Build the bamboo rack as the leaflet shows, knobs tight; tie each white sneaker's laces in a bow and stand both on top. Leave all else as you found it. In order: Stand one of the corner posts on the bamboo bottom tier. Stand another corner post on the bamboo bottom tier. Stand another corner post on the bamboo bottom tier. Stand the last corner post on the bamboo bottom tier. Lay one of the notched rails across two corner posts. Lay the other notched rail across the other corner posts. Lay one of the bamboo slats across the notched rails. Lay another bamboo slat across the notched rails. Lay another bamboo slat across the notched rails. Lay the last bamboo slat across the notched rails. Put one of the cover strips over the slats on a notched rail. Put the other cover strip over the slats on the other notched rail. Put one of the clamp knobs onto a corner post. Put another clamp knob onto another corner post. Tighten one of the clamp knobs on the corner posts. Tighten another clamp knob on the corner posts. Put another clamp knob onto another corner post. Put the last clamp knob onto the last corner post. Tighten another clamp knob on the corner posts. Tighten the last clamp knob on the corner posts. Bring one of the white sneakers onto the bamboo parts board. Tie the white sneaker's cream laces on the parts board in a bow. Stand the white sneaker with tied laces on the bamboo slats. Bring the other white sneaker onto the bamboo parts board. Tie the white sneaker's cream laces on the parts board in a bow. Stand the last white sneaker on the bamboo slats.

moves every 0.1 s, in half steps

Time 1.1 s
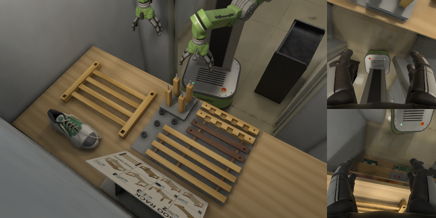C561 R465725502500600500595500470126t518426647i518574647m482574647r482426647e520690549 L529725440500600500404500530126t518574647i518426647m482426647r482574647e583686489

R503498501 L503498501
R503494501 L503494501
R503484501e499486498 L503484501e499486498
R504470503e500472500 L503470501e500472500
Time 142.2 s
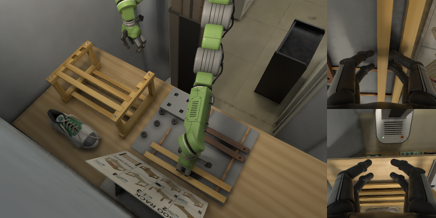C561 R451721466500600500583500445042t518471647i518529647m482529647r482472647e473674539 L515750322500600500449500414033t518525647i518475646m482475647r482525646e532669395

hold
hold
L501498502
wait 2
L501498502t500495500i500504500m500505500r500495500
hold
Lt500495500i500504500m500505500r500495500
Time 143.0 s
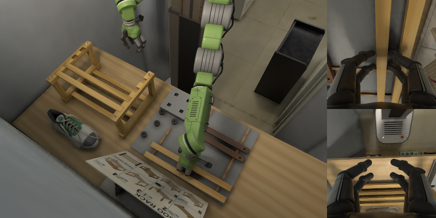C561 R451721466500600500583500445042t518471647i518529647m482529647r482472647e473674539 L515750321500600500449500414026t518521647i518479646m482479647r482521647e532669395

Lt500502500i500504500m500504500r500495500
Lt500497499i500504499m500505499r500495499
Lt500488495i500516494m500517493r500483493
Lt500479491i500527487m500528486r500472486
L501498502t500478490i500530485m500531484r500469484
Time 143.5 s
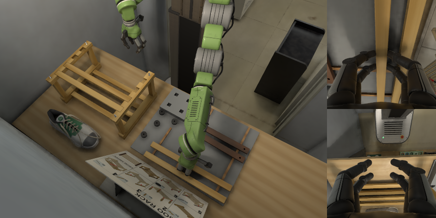C561 R451721466500600500583500445042t518471647i518529647m482529647r482472647e473674539 L515750322500600500449500414020t518518645i518482645m482482646r482518646e532670395

Lr500470485
Lt500480491
L501486502
L501464502
L499442503
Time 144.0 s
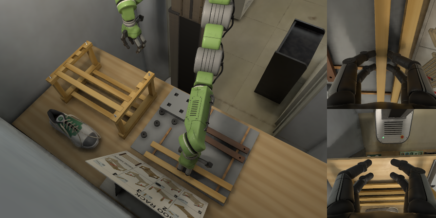C561 R451721466500600500583500445042t518471647i518529647m482529647r482472647e473674539 L515747322500600500449500414020t518518645i518482645m482482646r482518646e532669395

L497428504
L491418509
L483404515
L479396520
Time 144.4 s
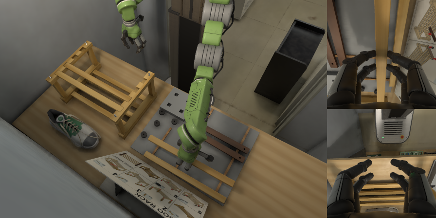C561 R451721466500600500583500445042t518471647i518529647m482529647r482472647e473674539 L513730323499600500449499414020t518518645i518482645m482482646r482518646e532667398

L475392522
L470396525
L464398530
L455418544
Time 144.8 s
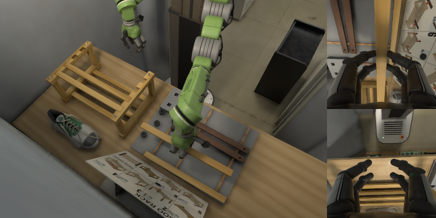C561 R451721466500600500583500445042t518471647i518529647m482529647r482472647e473674539 L507709328500600499449499414020t518518645i518482645m482482646r482518646e530661401

L437446562
L426472574502500499500
L421486579
L420494580
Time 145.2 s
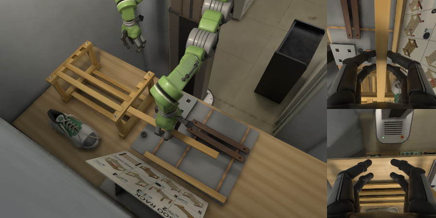C561 R451721466500600500583500445042t518471647i518529647m482529647r482472647e473674539 L493701342500600499449499414020t518518645i518482645m482482646r482518646e526660409

Re500502500 L420496580e481498541
Re500504500 L421496579501502502500e483492540
L424494580
L424496580
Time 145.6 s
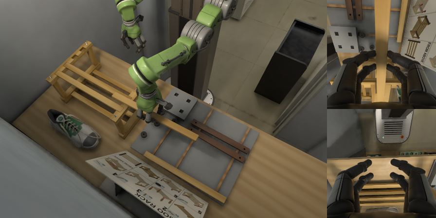C561 R451721466500600500583500445042t518471647i518529647m482529647r482472647e473675538 L479700357500600499448499415020t518518645i518482645m482482646r482518646e522660418

L422496581502502499500
Re500502500 L421496579e475490526
L421494579
L421494579
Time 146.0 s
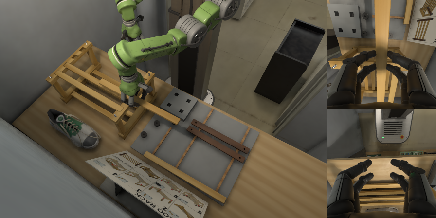C561 R451721466500600500583500445042t518471647i518529647m482529647r482472647e473675538 L460699376501600500447500415020t518518645i518482645m482482646r482518646e516659424

L424496580501502502500
L424498580
L423500578
L423502578
